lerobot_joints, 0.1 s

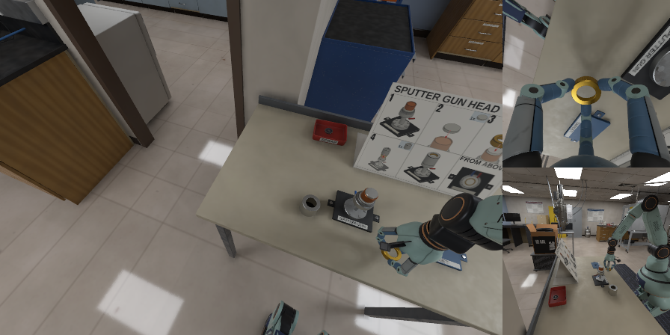R joints 2 13 129 1 29 -14, 347 -11 45, 0 0 -100, 98 19 0, 38, tips 0 -27 145, 23 14 145, -23 13 144. Torso joints 252. Base. Camera 34 249 638, 47 30 -83, 54 -84 0
{"j1.pos": 1.9, "j2.pos": 13.0, "j3.pos": 128.6, "j4.pos": 1.1, "j5.pos": 29.3, "j6.pos": -13.8, "grip.pos": 27, "thumb_x.pos": 0.0, "thumb_y.pos": -27.5, "thumb_z.pos": 145.1, "index_x.pos": 23.4, "index_y.pos": 14.2, "index_z.pos": 144.8, "middle_x.pos": -23.0, "middle_y.pos": 13.0, "middle_z.pos": 144.3, "t1.pos": 252.0, "forward.pos": 0.0, "left.pos": 0.0, "turn_left.pos": 0.0}

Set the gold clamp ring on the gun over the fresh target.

{"j1.pos": 1.6, "j2.pos": 9.1, "j3.pos": 127.2, "j4.pos": 0.9, "j5.pos": 34.7, "j6.pos": -35.2, "grip.pos": 16, "thumb_x.pos": 0.0, "thumb_y.pos": 5.1, "thumb_z.pos": 127.4, "index_x.pos": -14.7, "index_y.pos": -9.1, "index_z.pos": 117.1, "middle_x.pos": 14.0, "middle_y.pos": -8.4, "middle_z.pos": 117.7, "t1.pos": 252.1, "forward.pos": -0.1, "left.pos": -0.1, "turn_left.pos": 0.0}
